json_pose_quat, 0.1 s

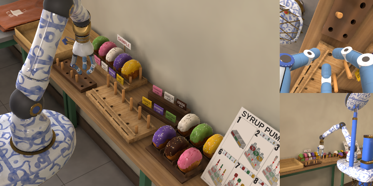R 418 243 126, 0 0 -100, 100 -6 0, 25, tips 0 -21 147, 18 10 146, -17 10 147. Base. Camera -319 -1092 1170, 49 62 -61, 80 -60 3
{"arm": {"position": [0.418, 0.243, 0.126], "rotation": [0.001, 0.729, 0.685, 0.001], "gripper": 0.025, "thumb": [0.000, -0.021, 0.147], "index": [0.018, 0.010, 0.146], "middle": [-0.017, 0.010, 0.147]}, "base": [0.000, 0.000, 0.000]}

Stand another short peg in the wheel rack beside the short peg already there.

{"arm": {"position": [0.417, 0.290, 0.111], "rotation": [-0.001, 0.728, 0.685, 0.004], "middle": [-0.018, 0.010, 0.146]}}
